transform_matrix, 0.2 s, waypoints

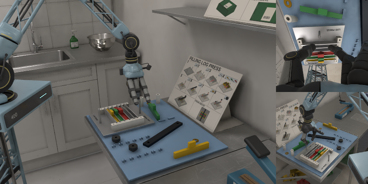R 530 398 934, 3 -4 -100, 55 -83 5, 41, tips 0 -33 175, 30 124 157, 0 31 178, -30 124 158. Camera 896 -881 1489, -24 90 -37, 97 24 -4
matrix: 0.832 0.554 0.027 0.530 0.555 -0.831 -0.043 0.398 -0.002 0.051 -0.999 0.934; gripper: 0.041; thumb: 0.000 -0.033 0.175; index: 0.030 0.124 0.157; middle: 0.000 0.031 0.178; ring: -0.030 0.124 0.158

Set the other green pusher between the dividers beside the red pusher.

matrix: 0.855 0.518 0.025 0.568 0.518 -0.854 -0.036 0.423 0.002 0.044 -0.999 0.931; thumb: 0.000 -0.032 0.175; index: 0.030 0.124 0.158; ring: -0.030 0.126 0.156
